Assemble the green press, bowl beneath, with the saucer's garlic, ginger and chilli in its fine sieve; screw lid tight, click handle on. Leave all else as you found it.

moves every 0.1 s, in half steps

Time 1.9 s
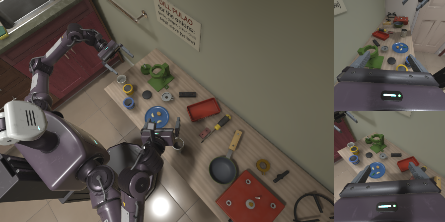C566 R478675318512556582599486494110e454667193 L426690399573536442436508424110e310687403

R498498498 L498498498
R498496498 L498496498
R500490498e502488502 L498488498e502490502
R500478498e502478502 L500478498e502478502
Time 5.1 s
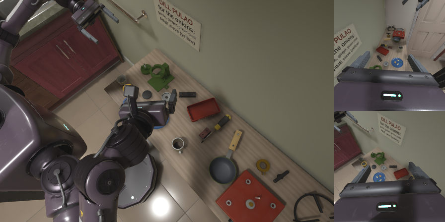C566 R478619318512557581599487494110e454612193 L426634399573536442436508424110e310632403

L498490498
R498496498
hold
hold
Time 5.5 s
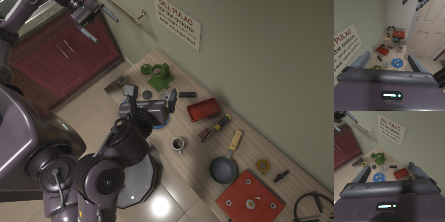C566 R478618318512557582599487494110e454610193 L426633399573536442436508424110e310630403

hold
hold
B500494501
B501482502
B502468504
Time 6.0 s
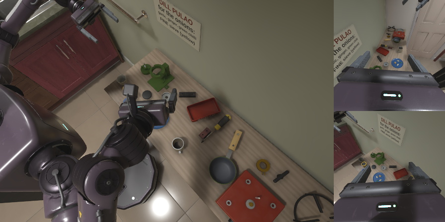C566 R478618318512557581599486495110e457610191 L426633398574535442436508423110e312630400

B503457506
B504453506
B504454506
B503462505
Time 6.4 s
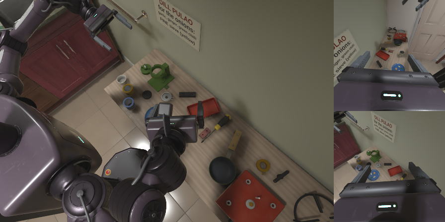C566 R497618306511556582599487496110e474610181 L443633386574537444437508423110e326631388

B502475504
B501490501
hold
hold
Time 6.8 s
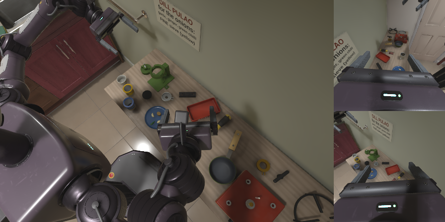C566 R501618304510556582599487497110e481610179 L447633383575536444438508422110e331630384

hold
hold
hold
hold
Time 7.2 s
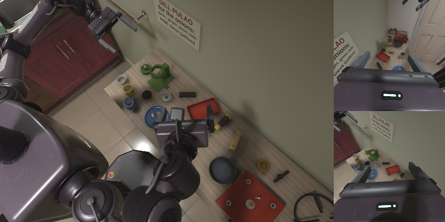C566 R501618304510557582599487497110e480610178 L446633384575536444438508422110e331630384

hold
hold
hold
R515500495498506500500 L505512483500496502470
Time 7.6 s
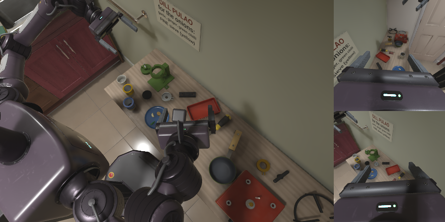C566 R501618304510557582599487497110e480610178 L447633383575536444438508422110e331630384

R543500488496514503500 L518528464503490506500
R568500481495522507500 L527544448506486509500
R583500476495530507500 L533556437506482511500
R589502477493532507500 L536562432505480513500
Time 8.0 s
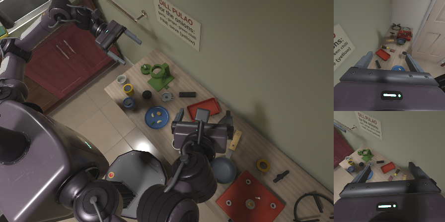C566 R515618301521560577598490482110e482607180 L452643373577543453446507416089e329635382

R591500477493532507500 L534562431505480513500
R591500477493532507500 L534562433505480513500
R589500477496534509500 L534562431505480513500
R587500478496534509500 L534560431505480513500
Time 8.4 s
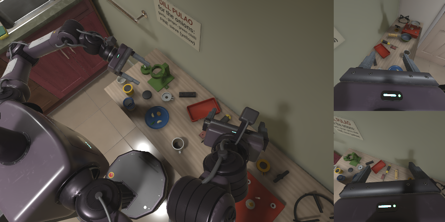C566 R535619296534565568591496458110e489604185 L461657358578552467459504409080e334640383

R587502476495532507500 L534562431505478513500
R579502477495530507500e521474525 L534562431505478513500
R568500481497526507500e513466524 L532562433503480514500
R546496487499518504500 L530560433503480514500
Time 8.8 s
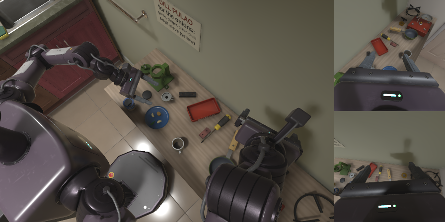C566 R554620291544570556579499439110e494599190 L469671342577561480473503404080e349648384

R527496491498512502500 L530562433503478514500
R511496494 L532560431501478514500
L530560431501480514500
L530560431501480514500
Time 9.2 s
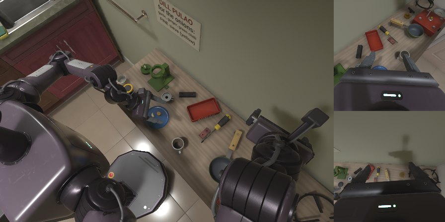C566 R558619290546571553576500435110e494597192 L477685327571570493489502401080e371655379

L530562431501480514500
L530560431499478514500
L530560431498478513500
L527558438498482511500
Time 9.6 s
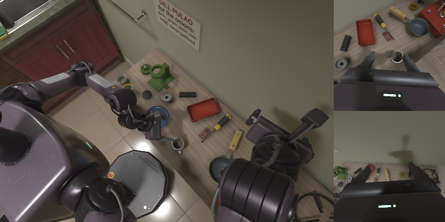C566 R558619290546571554576500435110e494597192 L484699312564577504505501400080e392661367

L521552447498486511500
L510540468499490506500
L501530486
R494498501 L497516496
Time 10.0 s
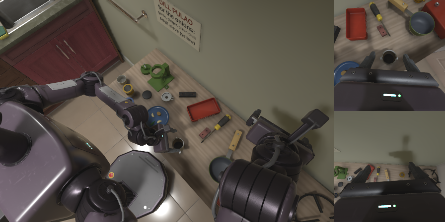C566 R558619290546571554576500435110e494597192 L488709304559580508513500401080e399664359

L498502500500500500500
hold
hold
hold
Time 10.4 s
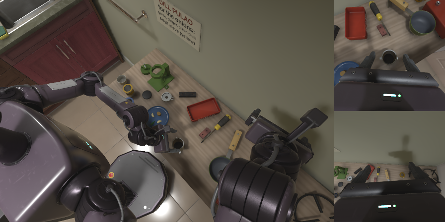C566 R558619290546571554576500435110e494597192 L488709304559580508513500401080e399664359

hold
hold
hold
hold
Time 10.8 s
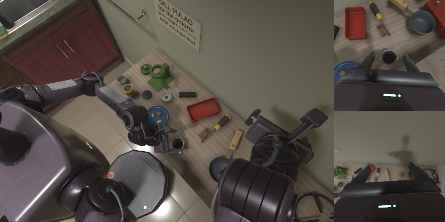C566 R558619290546571554576500435110e494597192 L488709304559580508513500401080e399664359

R495498497 L496498499
R493496497 L494496499
hold
hold
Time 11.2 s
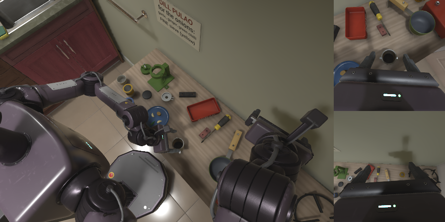C566 R558619290546571554576500435110e494597192 L488709304559580508513500401080e399665359

hold
hold
L508512501
L516526501498500500500
L511538502
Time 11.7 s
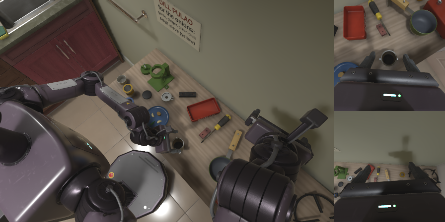C566 R558619290546571554576500435110e494597192 L490712304559581508513500401080e399664359

R496498499 L500546500
L496548501
L496548501
L496540499
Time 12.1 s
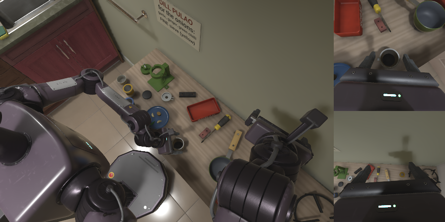C566 R558619290546571554576500435110e494597192 L490723304559581507513500401080e399663361

L498530500
L498516498
hold
hold
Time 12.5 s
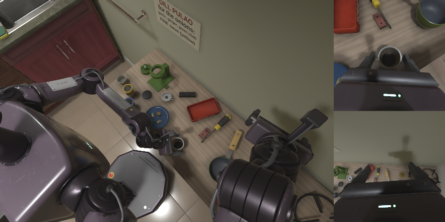C566 R558619290546571554576500435110e494597192 L490727304559581507513500401080e399662361

L496498501500500500467
hold
hold
hold
hold
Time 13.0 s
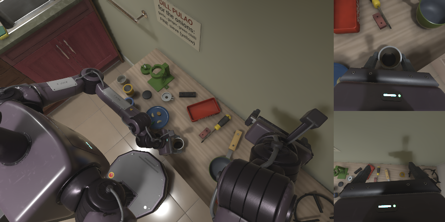C566 R558619290546571554576500435110e494597192 L490727304559581507513500401058e399662361

hold
hold
hold
L497476505500496500500
L493454516500490500500
